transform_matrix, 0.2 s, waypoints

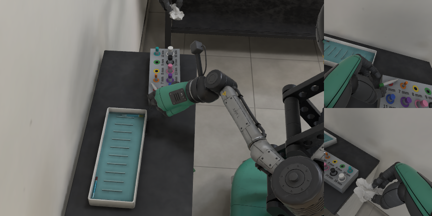R 506 -247 118, -9 36 -93, 96 28 1, 8, tips 11 29 125, 24 53 126, 5 51 128, -10 43 56, -22 42 51. L 499 65 67, 31 -64 -70, -85 -52 9, 14, tips 15 -27 124, 15 -67 125, 6 -44 74, -10 -40 66, -22 -39 60. Base. Camera 385 898 960, 9 -65 -75, -99 -13 0
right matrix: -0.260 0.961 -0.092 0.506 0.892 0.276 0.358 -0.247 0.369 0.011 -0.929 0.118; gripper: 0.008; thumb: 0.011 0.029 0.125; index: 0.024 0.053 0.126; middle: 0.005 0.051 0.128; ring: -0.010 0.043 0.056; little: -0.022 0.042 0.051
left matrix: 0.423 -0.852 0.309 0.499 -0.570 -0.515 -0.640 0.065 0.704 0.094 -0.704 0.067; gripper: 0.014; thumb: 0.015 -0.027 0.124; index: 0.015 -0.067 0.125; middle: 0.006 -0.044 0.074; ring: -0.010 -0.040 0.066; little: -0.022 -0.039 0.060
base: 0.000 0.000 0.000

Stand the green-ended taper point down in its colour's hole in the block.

right matrix: -0.260 0.961 -0.093 0.506 0.892 0.276 0.358 -0.247 0.369 0.010 -0.929 0.118; gripper: 0.000; thumb: 0.016 0.050 0.120; index: 0.022 0.045 0.123; middle: 0.005 0.040 0.122; ring: -0.011 0.043 0.056; little: -0.021 0.041 0.051
left matrix: 0.587 -0.774 0.238 0.498 -0.453 -0.557 -0.696 0.061 0.671 0.301 -0.678 0.060; gripper: 0.013; little: -0.021 -0.039 0.060
